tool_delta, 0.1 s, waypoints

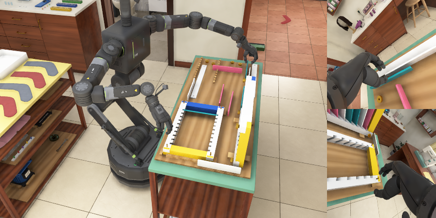R -26 1030 1127, 0 100 0, 64 0 -77, 50, tips 15 14 124, 24 79 126, 6 80 126, -10 40 66, -21 39 59. L 565 1061 1822, 2 100 6, -97 1 22, 23, tips 16 -28 125, 24 -66 126, 7 -66 125, -10 -41 65, -21 -40 59. Base. Camera 1171, -2 63 78, 100 3 0

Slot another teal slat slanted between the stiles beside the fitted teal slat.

R499501501500500499501t500500500i500500500m500500500r500500500l500500500 L449505511500507505501t500500500i500500500m500500500r500500500l500500500 B500500500
